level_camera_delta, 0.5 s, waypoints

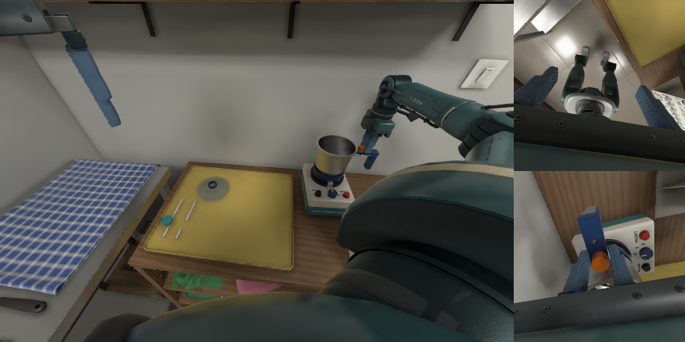R 396 389 563, -1 100 -1, -9 -1 -100, 28. L -211 90 161, 0 100 0, 82 0 57, 110. Base. Head -35 42. Camera 1427, 0 67 74, 100 0 0

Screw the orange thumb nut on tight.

R498500504501414499491 L500501500500500500500 B500500500
